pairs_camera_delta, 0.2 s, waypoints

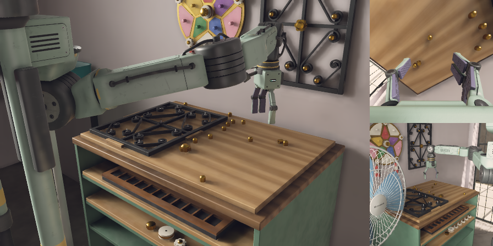R 250 -26 1112, 2 93 36, -19 -35 92, 92. Base. Camera 477, -2 -93 -36

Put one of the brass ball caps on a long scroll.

position x=+23 y=+8 z=-18 rotation rx=+0.5 ry=+22.7 rz=+8.7 grip=-51 | base forward=+0 left=+0 turn_left=+0.0
